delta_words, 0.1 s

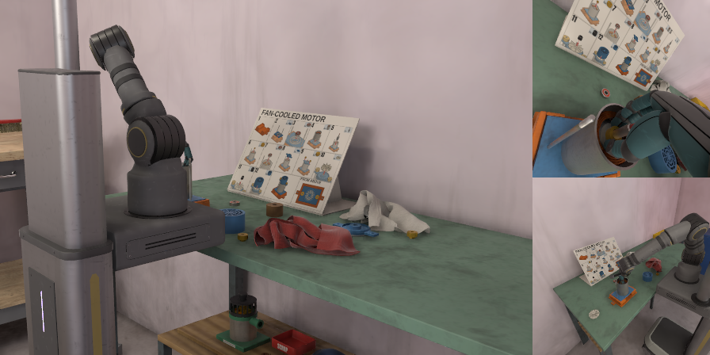R -251 340 1817, 1 100 -1, 99 -1 11, 19, tips 13 24 104, 20 55 106, 5 55 106. Base. Camera 463, 0 20 98, 100 -1 0

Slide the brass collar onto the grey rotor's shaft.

R up 1 open 6t500495500i500501500m500501500 B500500500
